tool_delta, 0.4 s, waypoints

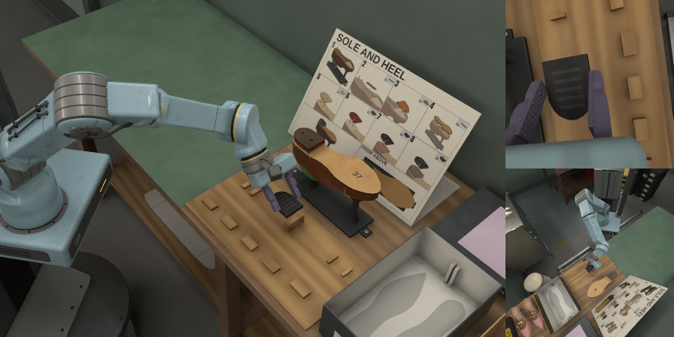R 56 958 796, 42 75 -51, -77 1 -63, 47. Base. Camera 1073, 0 73 68, 100 0 0

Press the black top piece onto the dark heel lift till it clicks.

R495405414500500500494 B500500500
